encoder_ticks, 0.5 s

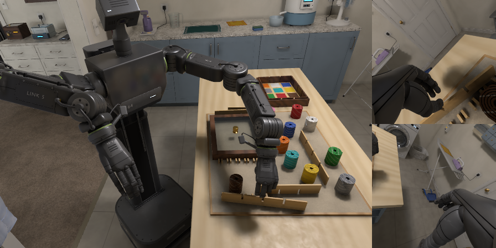R joints -23 128 28 118 91 -49 55, 503 -266 270, 0 0 -100, 100 0 0, 81, tips 13 -10 103, 18 89 104, 3 90 105, -11 90 102, -24 88 86. L joints 86 21 -97 56 105 -46 -23, 671 70 87, 0 0 -100, -63 78 0, 10, tips 13 -28 103, 19 -51 104, 5 -51 104, -8 -34 55, -18 -33 50. Torso joints 732. Base. Camera 927 -396 723, -64 49 -59, 64 76 -7
1791,3504,2369,3388,3080,1486,2677,81,13,-10,103,18,89,104,3,90,105,-11,90,102,-24,88,86,3028,2290,944,2685,3248,1526,1790,10,13,-28,103,19,-51,104,5,-51,104,-8,-34,55,-18,-33,50,732,0,0,2048

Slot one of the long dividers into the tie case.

1791,3504,2369,3388,3080,1486,2678,81,13,-10,103,18,89,104,3,90,105,-11,90,102,-24,88,86,2972,2280,952,2652,3239,1559,1754,7,12,-30,105,20,-49,105,5,-50,105,-8,-34,56,-18,-33,50,732,0,0,2048
